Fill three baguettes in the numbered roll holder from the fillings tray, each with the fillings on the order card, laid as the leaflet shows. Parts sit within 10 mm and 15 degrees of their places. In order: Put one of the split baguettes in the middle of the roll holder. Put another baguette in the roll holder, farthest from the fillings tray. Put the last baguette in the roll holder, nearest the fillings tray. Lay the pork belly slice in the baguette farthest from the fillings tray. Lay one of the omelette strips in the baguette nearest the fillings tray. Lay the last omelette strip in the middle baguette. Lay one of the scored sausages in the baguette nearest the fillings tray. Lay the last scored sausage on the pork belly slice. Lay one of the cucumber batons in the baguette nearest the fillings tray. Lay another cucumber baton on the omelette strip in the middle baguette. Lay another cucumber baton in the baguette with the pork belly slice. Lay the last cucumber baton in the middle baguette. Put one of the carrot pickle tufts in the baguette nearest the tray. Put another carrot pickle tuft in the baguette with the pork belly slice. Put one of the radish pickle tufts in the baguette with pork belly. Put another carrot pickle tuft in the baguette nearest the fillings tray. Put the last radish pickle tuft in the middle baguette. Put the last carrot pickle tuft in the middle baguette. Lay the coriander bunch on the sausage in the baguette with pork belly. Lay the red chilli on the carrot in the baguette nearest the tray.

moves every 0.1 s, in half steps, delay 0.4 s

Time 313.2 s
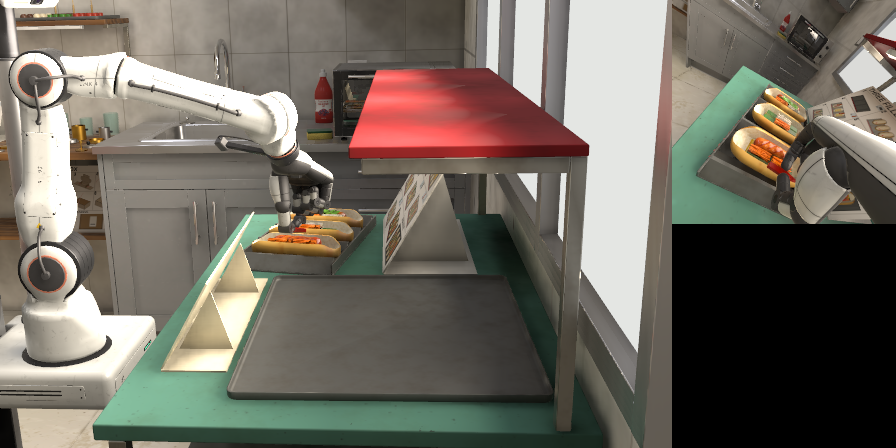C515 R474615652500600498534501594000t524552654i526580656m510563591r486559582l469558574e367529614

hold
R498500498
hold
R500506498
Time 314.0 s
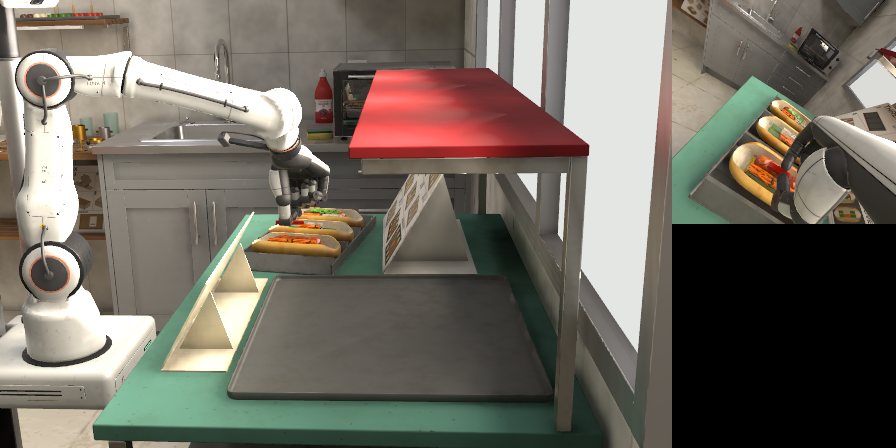C515 R473614658500600500527500596000t524552654i526580656m510563591r486559582l469558574e368530614

R500518498
R498506498
Rt501502499r500501499
Rt500501500i500499500r500500499
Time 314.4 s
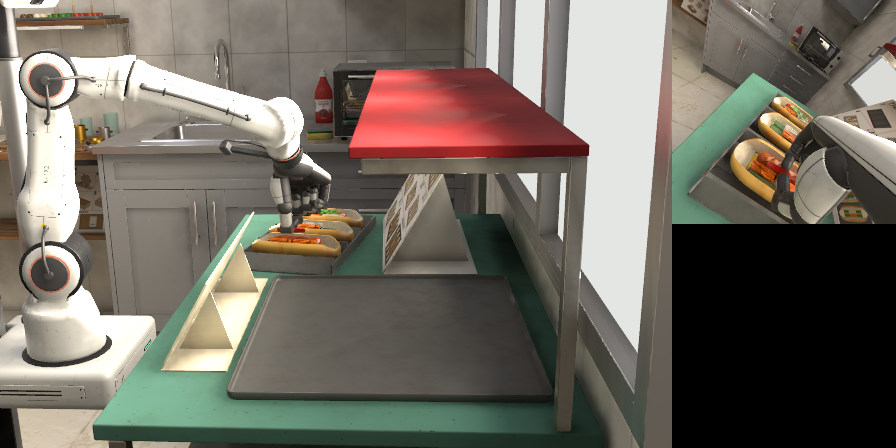C515 R473620658500600500527500596000t524552654i526580656m510563591r486559582l469558574e370530615

Rt500499500i500501500r500499500
R500500498r500500501
Rt500498500i500502500
Rt500497500i500503500
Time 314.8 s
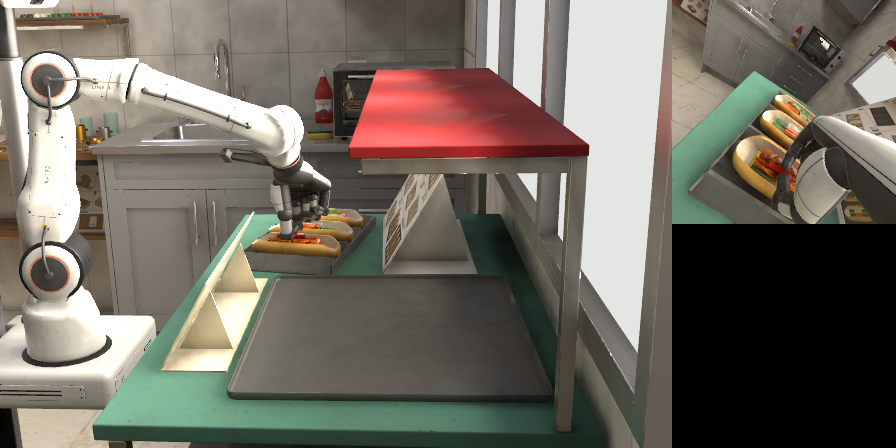C515 R473622658500600501527499596000t524551654i526580656m510563591r486560582l469558574e370530615

Rt500497500i499503500
Ri499503500m500499506r500498504l500499502
Rm499500509r500498507l501496504
Ri500502500m499499510r500500506l501498507
